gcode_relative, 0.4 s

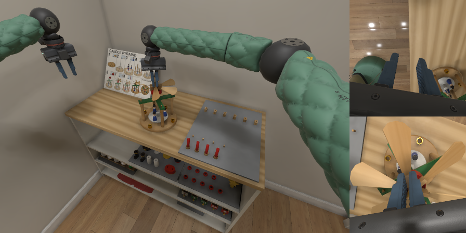R 811 254 260, -15 -5 -99, -29 96 0, 7. L 715 630 321, 0 0 -100, 88 -47 0, 31. Base. Head 11 40. Camera 148 25 641, 75 15 -65, 19 -98 0

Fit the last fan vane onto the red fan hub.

T1 G91 G1 X-0.7 Y-1.4 Z-6.1 A-0.7 B0.9 C-0.1 S0.0
